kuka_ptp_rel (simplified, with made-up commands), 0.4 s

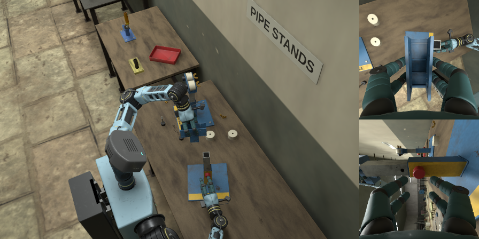R joints 15 36 -53 101 -43 32 -106, 398 52 883, 18 98 -1, 0 -1 -100, 41, tips 18 -29 131, 19 28 131, -19 29 131, -19 -28 131. L joints 82 63 -52 117 -75 101 -57, 420 210 1118, 14 -29 -95, -41 -89 21, 39, tips 18 27 130, 19 -28 131, -19 -27 131, -19 28 131. Torso joints 687. Base. Camera 66 -695 2375, 20 61 -77, 91 -40 -8

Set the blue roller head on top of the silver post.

R: PTP_REL {A1 0.08, A2 0.02, A3 -0.12, A4 0.17, A5 -0.13, A6 -0.21, A7 0.16}
R: GRIP(41.1)
L: PTP_REL {A1 12.92, A2 -16.29, A3 -14.26, A4 -4.70, A5 -5.08, A6 1.07, A7 9.86}
L: GRIP(23.6)
